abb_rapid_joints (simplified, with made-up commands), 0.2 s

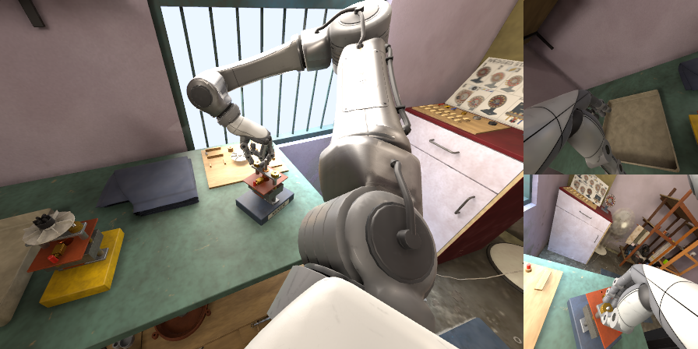R joints 118 89 -126 105 -72 109 -5, 408 -460 155, -2 -2 -100, -86 -51 2, 15, tips 16 35 135, 26 66 136, 7 66 136, -11 47 60. L joints 78 57 -44 115 67 -99 66, 658 189 276, 0 0 -100, -100 0 0, 104, tips 9 10 133, 25 -112 135, 6 -113 135, -11 -113 131. Torso joints 626. Base. Head -54 38. Camera 106 -71 496, 46 -63 -62, -81 -59 0
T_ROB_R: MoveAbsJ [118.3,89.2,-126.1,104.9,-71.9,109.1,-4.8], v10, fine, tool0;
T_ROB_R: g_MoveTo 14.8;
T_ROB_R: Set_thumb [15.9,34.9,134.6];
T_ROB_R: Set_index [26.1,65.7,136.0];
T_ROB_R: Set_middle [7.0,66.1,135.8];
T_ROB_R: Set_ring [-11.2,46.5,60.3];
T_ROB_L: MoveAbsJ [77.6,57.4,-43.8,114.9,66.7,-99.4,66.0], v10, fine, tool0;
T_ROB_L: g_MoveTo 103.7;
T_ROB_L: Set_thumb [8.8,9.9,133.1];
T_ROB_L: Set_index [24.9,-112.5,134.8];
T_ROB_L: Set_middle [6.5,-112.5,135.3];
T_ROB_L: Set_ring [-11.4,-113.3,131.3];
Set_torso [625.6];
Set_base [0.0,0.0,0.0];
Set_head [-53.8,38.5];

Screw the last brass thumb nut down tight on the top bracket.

T_ROB_R: MoveAbsJ [118.4,89.2,-126.0,105.0,-72.0,109.3,-5.9], v10, fine, tool0;
T_ROB_R: g_MoveTo 13.4;
T_ROB_R: Set_thumb [15.9,33.9,134.6];
T_ROB_R: Set_index [26.1,66.7,136.0];
T_ROB_R: Set_middle [7.0,67.1,135.8];
T_ROB_R: Set_ring [-10.3,45.4,60.3];
